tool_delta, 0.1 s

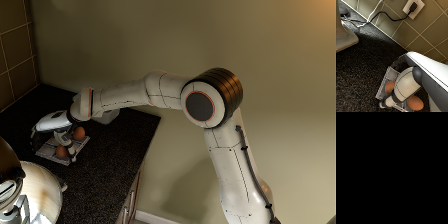R -291 721 649, -2 100 1, -96 -2 27, 122, tips 21 -7 177, 34 136 178, 9 137 178, -14 58 87, -30 57 79. Camera 1651, 10 59 80, 99 -17 0

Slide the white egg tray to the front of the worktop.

R501496501500500500485t501508502i500496501m500498500r500500500l500500500
